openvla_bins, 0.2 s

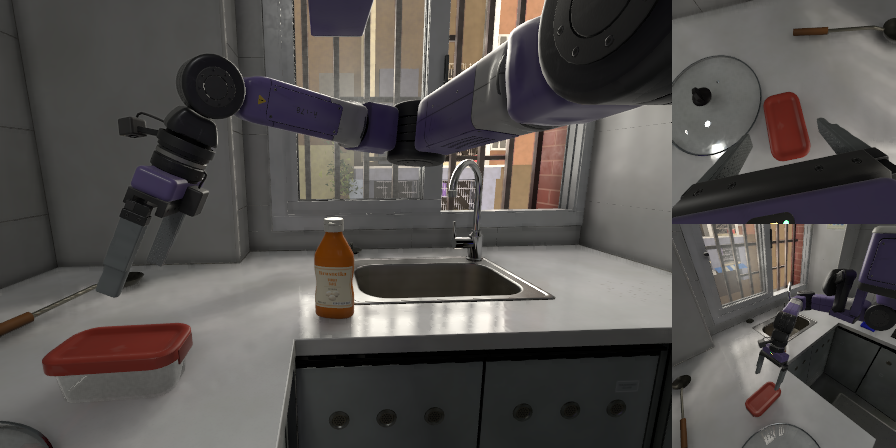R -271 61 434, -43 90 12, -9 -18 98, 110. Camera 307, -1 -98 -18

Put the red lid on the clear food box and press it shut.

done
